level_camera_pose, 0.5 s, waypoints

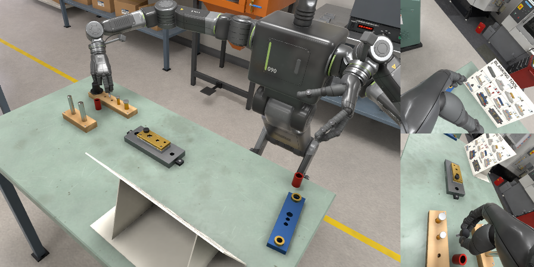R -345 698 1131, 0 100 0, 32 0 -95, 14, tips 15 32 124, 24 60 125, 7 61 126, -10 42 56, -22 42 51. L 292 447 637, -88 47 -4, -25 -40 88, 96, tips 15 12 123, 21 -106 124, 4 -106 125, -13 -107 122, -28 -104 102. Base. Camera 816, 3 63 77, 100 -5 0
R414675533500600500532500405014t500500500i500500500m500500500r500500500l500500500 L573612409412547496475460588096t500500500i500500500m500500500r500500500l500500500 B500500500

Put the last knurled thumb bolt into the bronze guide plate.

R420674521500600500564500423000t501517495i499493497m499491496l501499500
